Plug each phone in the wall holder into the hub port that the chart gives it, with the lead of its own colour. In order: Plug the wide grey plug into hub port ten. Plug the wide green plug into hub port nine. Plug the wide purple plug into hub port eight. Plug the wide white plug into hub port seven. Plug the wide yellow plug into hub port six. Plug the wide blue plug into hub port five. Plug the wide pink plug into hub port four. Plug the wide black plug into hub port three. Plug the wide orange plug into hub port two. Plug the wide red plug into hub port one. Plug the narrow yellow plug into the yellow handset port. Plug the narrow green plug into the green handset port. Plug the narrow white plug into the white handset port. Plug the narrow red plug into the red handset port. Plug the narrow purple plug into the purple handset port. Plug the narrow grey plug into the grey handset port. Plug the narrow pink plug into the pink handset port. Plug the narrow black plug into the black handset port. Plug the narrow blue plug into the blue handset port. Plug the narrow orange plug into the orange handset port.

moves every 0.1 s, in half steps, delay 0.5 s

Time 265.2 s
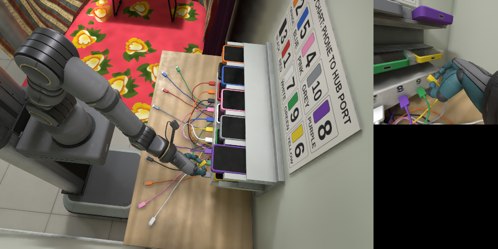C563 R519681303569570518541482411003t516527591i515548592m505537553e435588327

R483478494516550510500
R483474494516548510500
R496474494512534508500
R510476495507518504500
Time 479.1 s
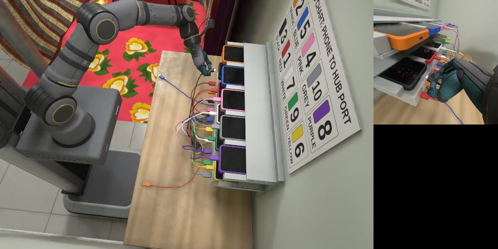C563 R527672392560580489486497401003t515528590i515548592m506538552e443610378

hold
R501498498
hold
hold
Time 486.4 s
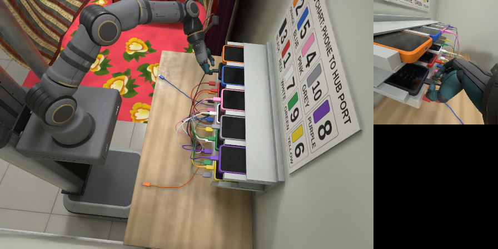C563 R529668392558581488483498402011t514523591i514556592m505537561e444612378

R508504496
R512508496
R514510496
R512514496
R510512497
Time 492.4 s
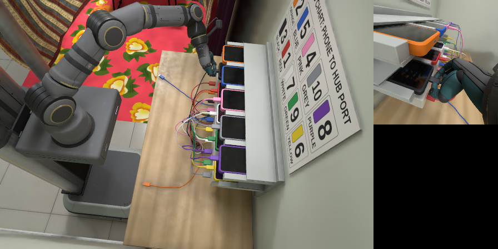C563 R532672392557581488482499402002t512529589i515549592m505538553e447616378

Ri500501500
R503494499t500498500i500502500
R501492498t501498500i500502500
R499488497t500497501i500502500
R492482499t501494501i499506499m500499504
R483476500t501496501i499505499m500500505
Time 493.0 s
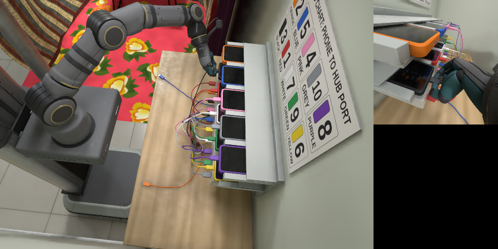C563 R532671392558581488482499402003t511528589i515549592m505538553e447616378

R459470503500498500500t502498501m500500505
R437466504500494500500t502500501i500501500m500500505
R426472506496474499500m500500504
R427486509494452498500m500499504
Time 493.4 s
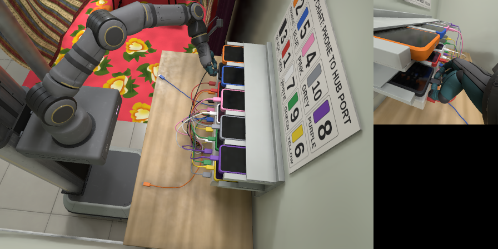C563 R532670392558581488482498402007t511525589i515552592m505538553e447615378

R435504509491436497500e422420463
R445516511491428497500e430434459
R454526510491426495500
R459530509493426496500
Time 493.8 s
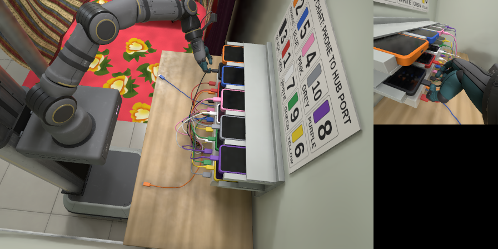C563 R525666393558581489484498401012t513522590i514556592m505537559e443609377

R461532508493426496500
R461532510495426496500
R463532510497426497500
R465530509496426499500
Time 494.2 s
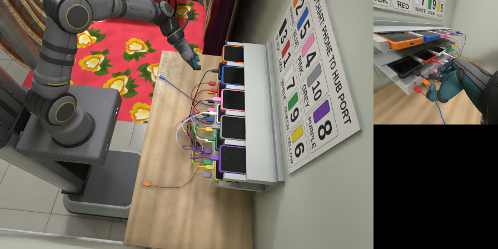C563 R515666396561579507520493402011t514522591i514556592m505536562e430596372

R468528508496430501500
R470526509497434501500
R472524507497440501500
R477522507499444502500
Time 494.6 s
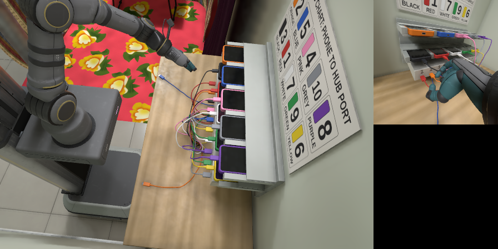C563 R509671399556578529558488419011t514522591i514556592m505536562e423589364

R478518507497448503500
R478516507497448503500
R478514507497450503500
R478516507497450503500
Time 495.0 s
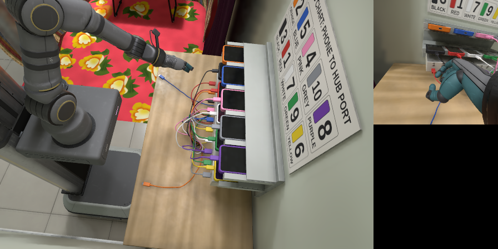C563 R503676401541578547585487448011t514522591i514556592m505536562e420586358

R480516508496450505500
R480516508496450505500
R478516509494448504500
R475516511494446504500
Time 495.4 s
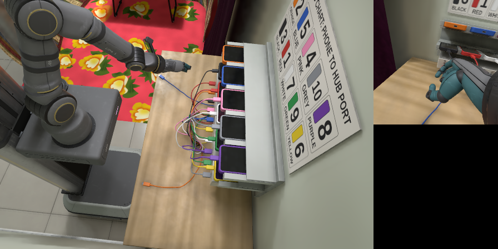C563 R499679403524580555596487476011t514522591i514556592m505536562e422585354

R473518512492442504500
R471522511492440506500
R467530510490434505500e541516504
R463538508488432504500
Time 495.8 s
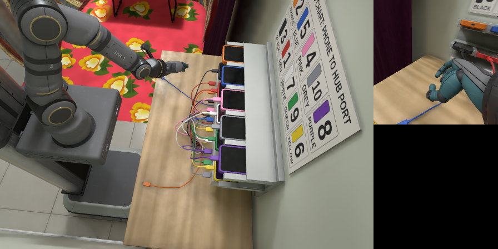C563 R495682405507581558599489504011t514522591i514556592m505536562e425585351

R459556509488438504500
R459572507490450503500
R468576506493468502500
R479568505
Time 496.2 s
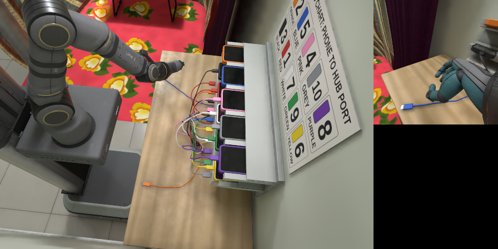C563 R490685407487584553593492536011t514522591i514556592m505536562e430586349

R490544503
hold
hold
hold
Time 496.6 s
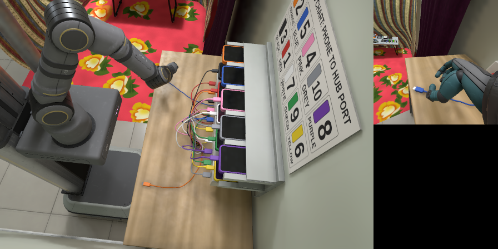C563 R483695408469586540576498565011t514522591i514556592m505536562e438591351

hold
R494506513
R488516523502498501500
R486528527
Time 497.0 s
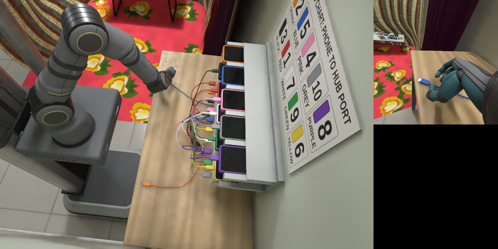C563 R481702409467587537573498568011t514522591i514556592m505536562e444595354

R492534518500498500500
R495532509
R497526503
R500516500
hold
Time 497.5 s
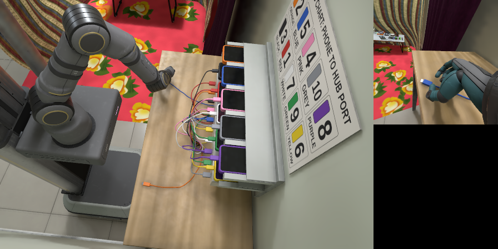C563 R480704411467586538573498568011t514522591i514556592m505536562e445596355

R501502498
hold
hold
R500502500t500505500i500495500
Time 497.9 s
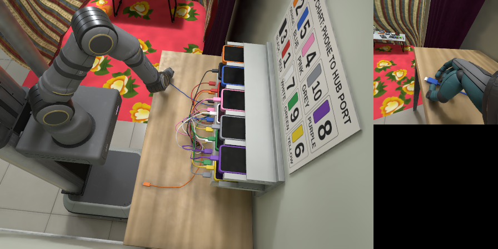C563 R479709413467587537572498569011t514522591i514556592m505536562e448600358

R500504500
R500500500i501495500
R501496498i501495500
R501490498i500495500
R501484498t499500500i500497500
R501478498t500500499i500498498
R501476498t501503498i501496497m500500498
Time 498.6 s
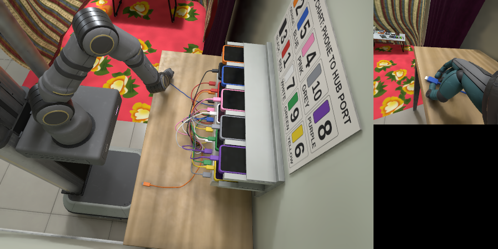C563 R479709413467587537573498569007t515525590i515553592m505536562e448600358

R501474498t501506497i501494496m500500497
R501474498i501495497
R501480498t500508497i501493497m500500497
Rm500500497
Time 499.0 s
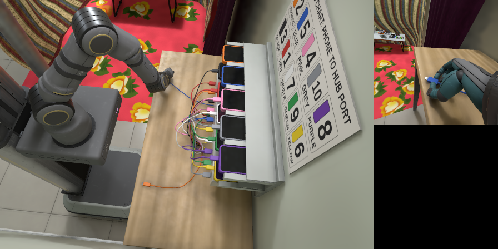C563 R479708413467587537573498569004t515526591i515549592m506536562e447599358

hold
Rm500500497
hold
hold
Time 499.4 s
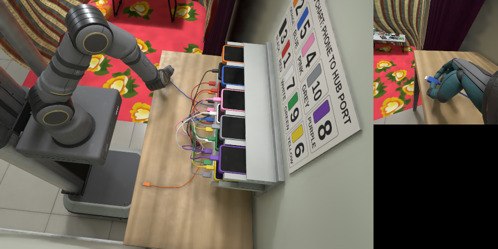C563 R479704413467587537573498569003t515527590i515548591m506536559e445597356

R504476499t501507497m500500498
R511454498503502499500
R531430496510518497500
R549424492516536495500
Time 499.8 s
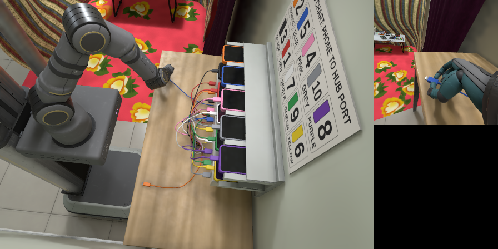C563 R479703413467587537573498569003t514527590i515549592m506536556e444596356

R563426484522552493500m500501499
R565434476522560491500
R561444470521564488500
R554452466518564489500
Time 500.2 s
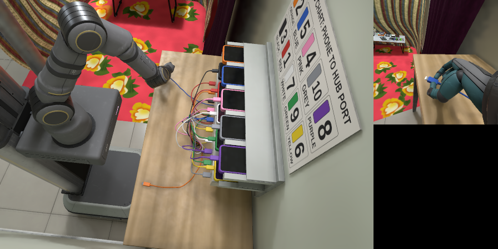C563 R480699413467587538573498568003t515527590i515549592m506537554e443595355

R547458463515564488500
R543462462512562489500
R536466462510562491500
R533468465506560494500
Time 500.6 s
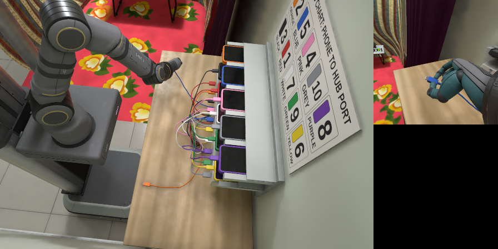C563 R490687411484582555589488544003t515527590i515548592m506537553e437590351

R529468466506558496500
R528470467503556497500
R526470469503554497500
R526470469503554499500
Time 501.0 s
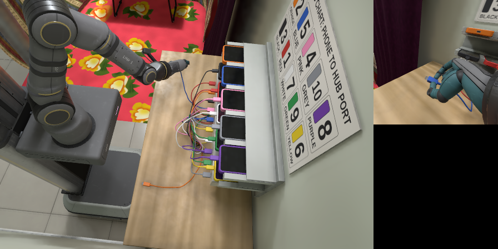C563 R499680406511577562597479509003t515527590i515548592m506537553e430587350

R526468469504556501500
R526468469503558503500
R524468468504560506500
R524466466504564506500
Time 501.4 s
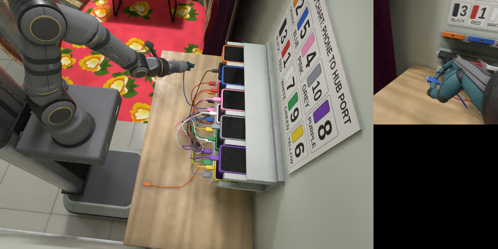C563 R504674400533575558594477476003t515527590i515548591m506537553e425585351

R525462464506566506500
R525462464506570508500
R526462462508570509500
R524462462509570510500e516514529
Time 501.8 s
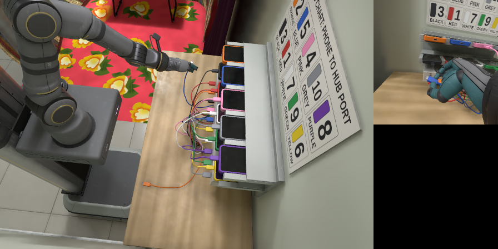C563 R509669395549574546582478447003t515527590i515548591m506537553e422584352

R523464459511570510500
R519462458514570509500
R517464457514570509500
R516464453514568507500
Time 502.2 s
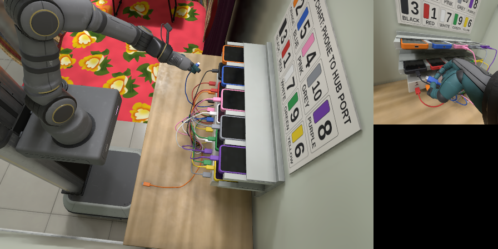C563 R513663388561575527558483420003t515527590i515548591m506537553e422585354

R518466449513562506500
R523470446511552504500
R533476454508534503500
R541484466
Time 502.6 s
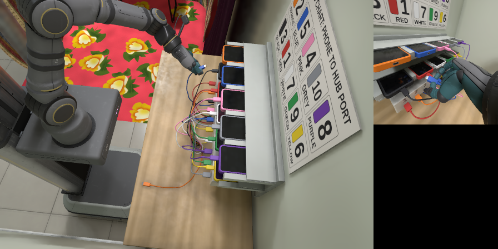C563 R517657381564577507522491403003t515527590i515548591m506537553e425587358

R534492480
hold
hold
hold
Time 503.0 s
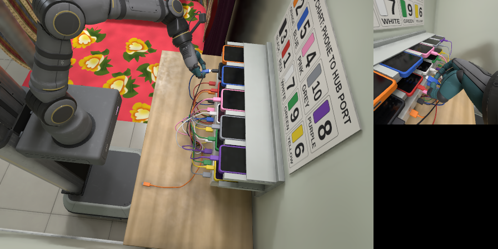C563 R519651372561579492488499401003t515527590i515548591m506537553e431590361

hold
R505500498501500509500t502508497
R512500496500500517500
R515502494502500524500
